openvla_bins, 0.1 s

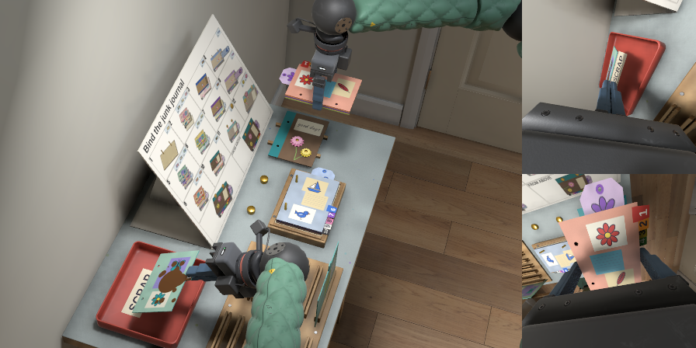R 138 -188 1881, -3 63 78, 32 -73 60, 101. L -127 189 1662, -81 12 58, 49 67 55, 0. Base. Camera 1524, 3 -63 -78

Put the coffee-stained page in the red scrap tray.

128 128 128 128 128 128 211 124 128 130 128 128 128 1 128 128 128
